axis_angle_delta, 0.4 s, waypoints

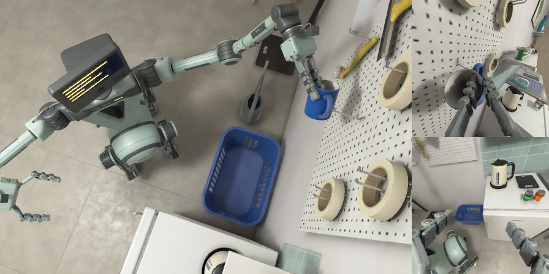R 450 -243 1182, 43 70 -57, 67 -67 -32, 116. L 551 582 1386, 98 -11 -15, -5 -92 38, 12. Camera 722 160 2181, -23 11 -97, 44 90 0

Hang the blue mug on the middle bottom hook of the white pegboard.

right position: 0.0 0.0 0.0
left position: 2.2 2.3 -0.3; rotation: -0.50 -0.86 0.12 2.3; gripper: 0.0
